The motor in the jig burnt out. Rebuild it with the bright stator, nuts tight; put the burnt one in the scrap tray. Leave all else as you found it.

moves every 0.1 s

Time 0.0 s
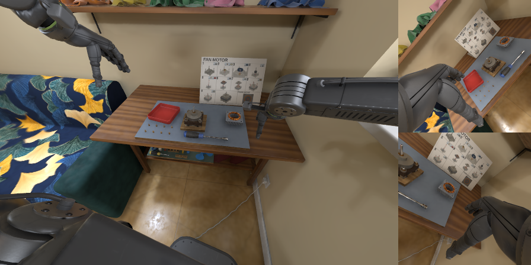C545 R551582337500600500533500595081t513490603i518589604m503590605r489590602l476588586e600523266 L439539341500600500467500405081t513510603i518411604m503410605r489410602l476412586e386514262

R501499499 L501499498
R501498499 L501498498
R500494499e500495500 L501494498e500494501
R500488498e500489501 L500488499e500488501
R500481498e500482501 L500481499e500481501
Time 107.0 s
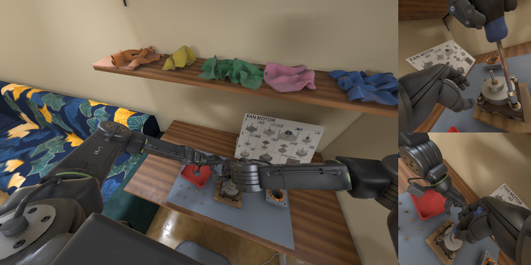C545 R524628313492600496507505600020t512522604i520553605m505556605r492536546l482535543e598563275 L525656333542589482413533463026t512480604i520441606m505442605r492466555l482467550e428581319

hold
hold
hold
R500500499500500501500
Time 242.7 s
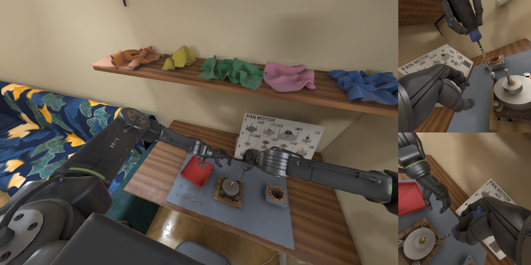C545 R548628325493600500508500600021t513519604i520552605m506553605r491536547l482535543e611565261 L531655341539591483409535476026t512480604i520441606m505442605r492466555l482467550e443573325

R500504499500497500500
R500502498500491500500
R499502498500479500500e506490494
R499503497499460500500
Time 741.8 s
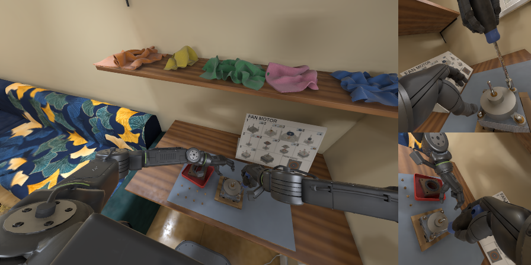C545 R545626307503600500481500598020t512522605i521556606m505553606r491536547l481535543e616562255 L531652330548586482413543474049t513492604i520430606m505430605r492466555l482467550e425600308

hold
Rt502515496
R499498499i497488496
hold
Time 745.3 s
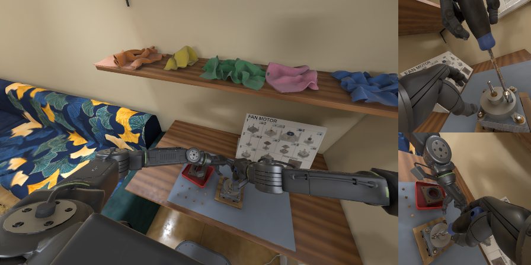C545 R535626312501600500481500598039t512514604i520565605m505565605r492534555l481534549e609563265 L531652330548586482414543474049t513492604i520430606m505430605r492466555l482467550e425600308

R499503498
hold
hold
hold
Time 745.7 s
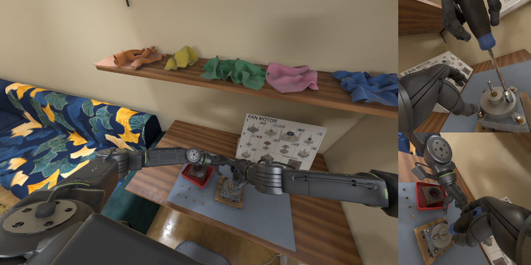C545 R535627312500600500481500598039t512514604i520565605m505565605r492534555l481534549e609564264 L531652330548586482413543474049t513492604i520430606m505430605r492466555l482467550e425600308

hold
Rt500505500i500495500m500495500l501499501
hold
Ri500495500m500495500
Rt500504500i500495500m500495500
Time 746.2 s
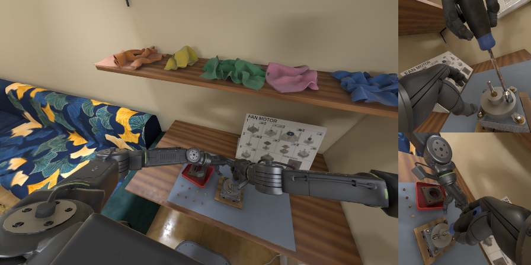C545 R535627312500600500481500598029t512518604i520560605m505560605r492534556l482533550e609564264 L531652330548586482413543474049t513492604i520430606m505430605r492466555l482467550e425600308

Ri500495500m500495500
Rt500499500i500495500m500495500
Rt500498500i500495500m500495500
Rt500504499i500499499m500499499
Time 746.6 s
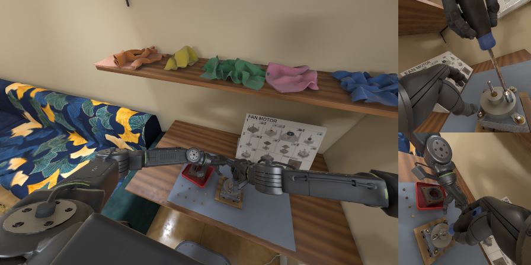C545 R535627312500600500481500598026t512517604i520555606m505555606r492534556l482533550e609564264 L531652330548586482413543474049t513492604i520430606m505430605r492466555l482467550e425600308

Rt501511498i499498499m500498499r500500498l500500499
Rt501516497i499496499m500497498l500500498
Ri499494499m500495498r500500497
Ri499493498m500494498l501500498
Rt501513497i499492498m500493498r500500498l501501498
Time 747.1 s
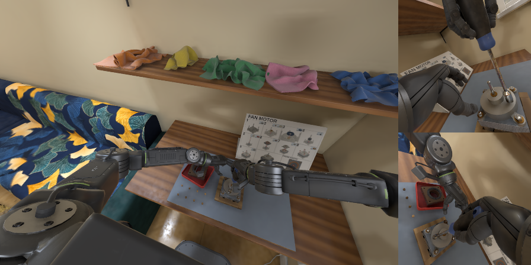C545 R535627312500600500481500598023t513520604i520556605m505556605r492534553l482533548e609564264 L531652330548586482413543474049t513492604i520430606m505430605r492466555l482467550e425600308

Rr500500498
Ri499493498r500500498l500500498
hold
Rr500500498l500500498
R499495499
R500492498
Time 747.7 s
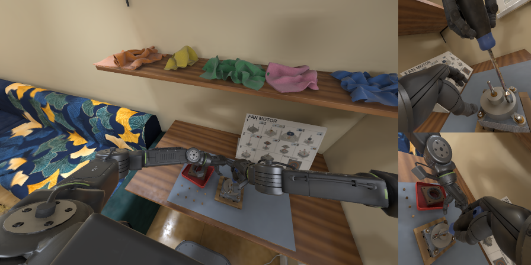C545 R535627312500600500481500598023t513520604i520555605m506555605r492533550l482533545e609564264 L531652330548586482414543474049t513492604i520430606m505430605r492466555l482467550e425600308

R505491496r500501498l500501499
R511494493
R516497490
R520500489
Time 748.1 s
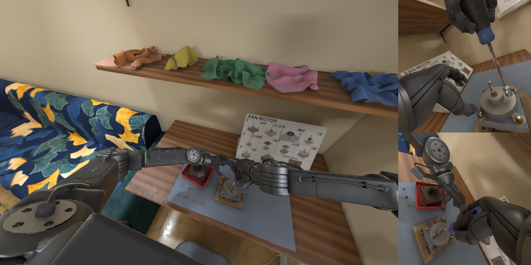C545 R538625311500600500481500598023t513520604i520555605m506555605r492534548l482535544e611563261 L531652330548586482414543474049t513492604i520430606m505430605r492466555l482467550e425600308

R521501488499500499500
R519501489
R513500492
hold
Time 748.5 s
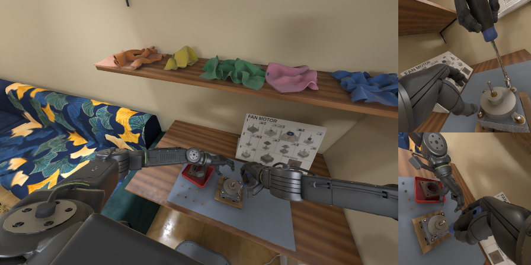C545 R544625308501600500481501598023t513520604i520555605m506555605r492534548l482535544e615562255 L531652330548586482413543474049t513492604i520430606m505430605r492466555l482467550e425600308

hold
hold
hold
R500500498500490500500e502492497
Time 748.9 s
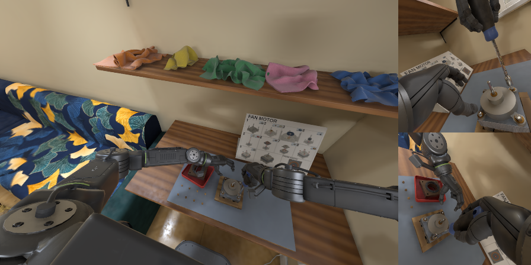C545 R545625307501600499481501598023t513520604i520555605m506555605r492534548l482535544e616562254 L531652330548586482413543474049t513492604i520430606m505430605r492466555l482467550e425600308

R500501498500479500500
R500502498500464500500
R499503497499453500500
R499503498499447500500e498463504
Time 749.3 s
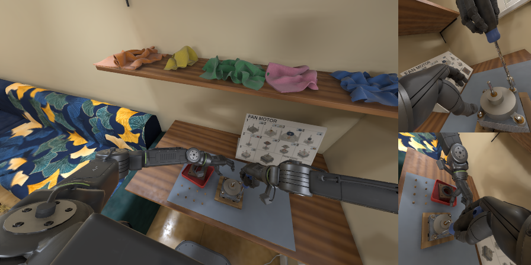C545 R544627306503600498444503583023t513520604i520555605m506555605r492534548l482535544e617557252 L531652330548586482413543474049t513492604i520430606m505430605r492466555l482467550e425600308

R499502499500447501500
R499500501501450501500e490474515
R500498502501452501500
R499498501501453501500
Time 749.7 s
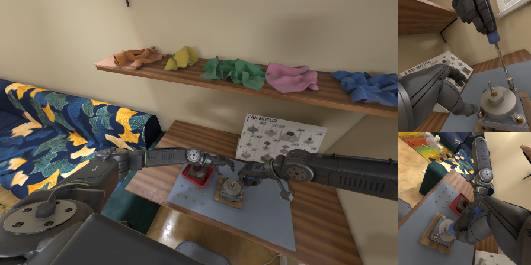C545 R545628307504600500408504540023t513520604i520555605m506555605r492534548l482535544e615548255 L531652330548586482414543474049t513492604i520430606m505430605r492466555l482467550e425600308

R498498498500455502500
R498498497500462502500
R498498498500480502500
R498499499500497501500
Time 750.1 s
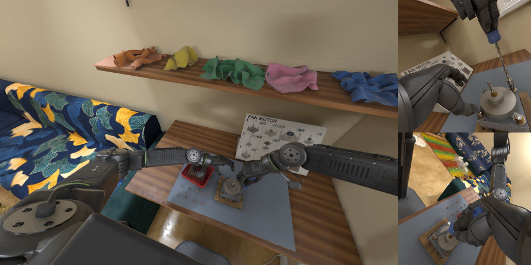C545 R544627306502600501400502505023t513520604i520555605m506555605r492534548l482535544e614555258 L531652330548586482413543474049t513492604i520430606m505430605r492466555l482467550e425600308

R499499499500505500500
hold
hold
hold
hold
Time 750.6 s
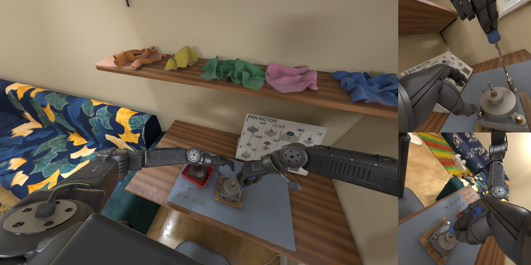C545 R544627306502600501400502509023t513520604i520555605m506555605r492534548l482535544e614555257 L531652330548586482413543474049t513492604i520430606m505430605r492466555l482467550e425600308

R498501499501502500500t501516496i499492498m499493497r500501499l500501499
R497502500501503500500t501521494i499490497m499490496
R497502499501503500500t501522493i499489497
Rt501523493i498488497m500489496r499501499
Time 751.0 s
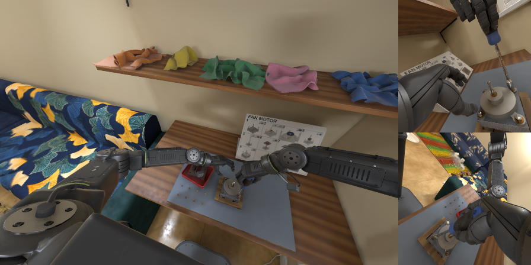C545 R544628307502600501401502512022t512521604i520555605m505555605r492535547l482536543e614555258 L531652330548586482413543474049t513492604i520430606m505430605r492466555l482467550e425600308

Rt502522493
hold
hold
R500499499500501500500
R500499499500502500500
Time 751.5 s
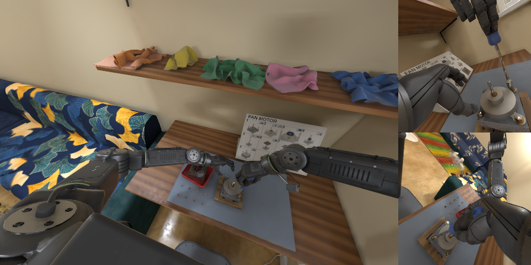C545 R544628307502600501401501512022t512521604i520555606m505555605r491536547l482536543e614555257 L531652330548586482413543474049t513492604i520430606m505430605r492466555l482467550e425600308

hold
hold
R500499499
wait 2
R500498499500501500500
R499498499500502500500
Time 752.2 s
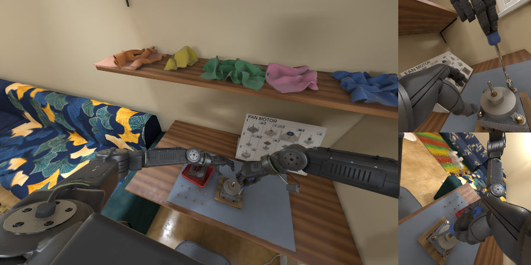C545 R544628307502600501401501514022t512521604i520555606m505555605r491536547l482536543e615555257 L531652330548586482413543474049t513492604i520430606m505430605r492466555l482467550e425600308

hold
hold
hold
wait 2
R500502498500501500500
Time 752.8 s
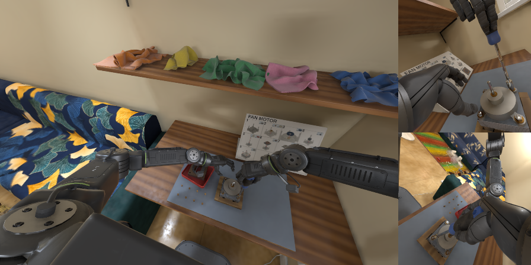C545 R544628307502600501401501515022t512521604i520555606m505555605r491536547l482536543e615554257 L531652330548586482413543474049t513492604i520430606m505430605r492466555l482467550e425600308

R500504498500503500500
R500504498500506500500
R500502498500508500500e499494501
R500501499500507500500
